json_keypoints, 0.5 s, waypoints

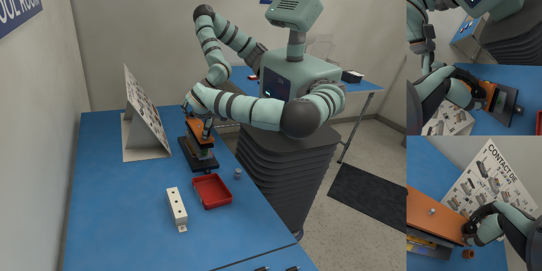R 438 -76 152, 0 0 -100, 96 -29 0, 36, tips 13 15 104, 20 63 105, 6 63 105. L 435 84 151, 0 1 -100, 51 86 1, 35, tips 13 -15 104, 20 -63 105, 5 -63 105. Base. Camera 732 786 619, -32 -78 -53, -94 33 7
{"right": {"points": [438.0, -75.5, 272.0, 411.1, -68.1, 152.1, 464.3, -83.9, 152.0], "thumb": [12.6, 14.9, 104.3], "index": [20.1, 62.9, 105.3], "middle": [5.8, 63.3, 105.2]}, "left": {"points": [435.5, 83.0, 270.8, 449.3, 107.8, 151.0, 421.2, 60.4, 150.6], "thumb": [13.0, -15.3, 104.3], "index": [19.6, -62.7, 105.2], "middle": [5.5, -63.1, 105.1]}, "base": [0.0, 0.0, 0.000]}

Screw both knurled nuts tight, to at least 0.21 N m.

{"right": {"points": [437.4, -77.8, 272.6, 415.3, -95.2, 152.7, 458.4, -60.3, 152.5], "thumb": [12.8, 14.4, 103.9], "index": [20.1, 63.5, 105.2], "middle": [5.8, 63.4, 105.1]}, "left": {"points": [435.2, 82.4, 271.6, 423.0, 108.2, 151.8, 447.0, 57.9, 151.5], "thumb": [12.7, -14.6, 104.4], "index": [19.6, -62.8, 105.2], "middle": [5.6, -63.2, 105.1]}, "base": [0.0, 0.1, 0.000]}
